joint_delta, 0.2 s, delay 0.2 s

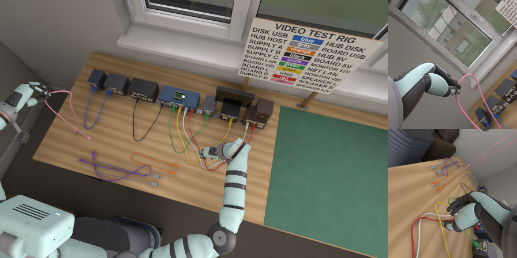R joints 99 85 -78 68 -73 100 60, 597 -384 863, 6 0 -100, -1 100 0, 20, tips 13 23 104, 20 56 105, 6 56 106. L joints 120 63 -35 107 99 -123 93, 574 148 1202, 55 -1 -83, -83 10 -55, 0, tips 11 -33 105, 19 -37 104, 5 -42 106. Torso joints 89. Base. Camera 344 -395 1792, 36 11 -93, 26 -97 -1

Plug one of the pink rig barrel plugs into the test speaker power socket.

R500501500500500500500501t500499500i500500500m500501500 L495439444535492482582501t503487496i500501500m500507497 B500500500
